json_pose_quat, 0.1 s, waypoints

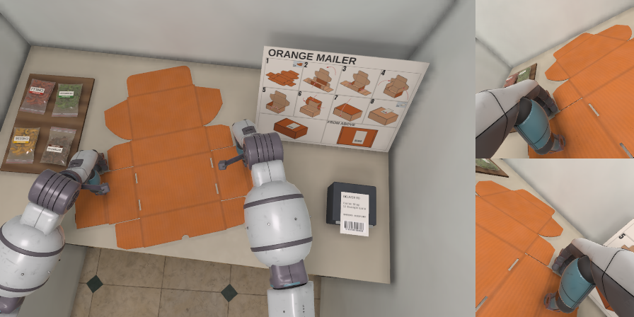R 990 -154 905, -12 -4 -99, 94 32 -12, 55, tips 21 20 153, 30 96 154, 6 96 154. L 851 256 905, -11 -5 -99, -94 -33 12, 55, tips 21 -20 153, 30 -96 155, 6 -96 154. Base. Camera 645 -179 1895, 31 4 -95, 12 -99 0
{"right": {"position": [0.990, -0.154, 0.905], "rotation": [0.037, -0.581, -0.812, 0.048], "gripper": 0.055, "thumb": [0.021, 0.020, 0.153], "index": [0.030, 0.096, 0.154], "middle": [0.006, 0.096, 0.154]}, "left": {"position": [0.851, 0.256, 0.905], "rotation": [0.050, 0.814, -0.578, -0.030], "gripper": 0.055, "thumb": [0.021, -0.020, 0.153], "index": [0.030, -0.096, 0.155], "middle": [0.006, -0.096, 0.154]}, "base": [0.000, 0.000, 0.000]}

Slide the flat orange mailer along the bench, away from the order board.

{"right": {"position": [0.990, -0.154, 0.903], "rotation": [0.037, -0.581, -0.812, 0.046]}, "left": {"position": [0.852, 0.256, 0.904], "rotation": [0.050, 0.812, -0.581, -0.030], "gripper": 0.056, "index": [0.030, -0.097, 0.155]}, "base": [-0.024, 0.001, 0.000]}
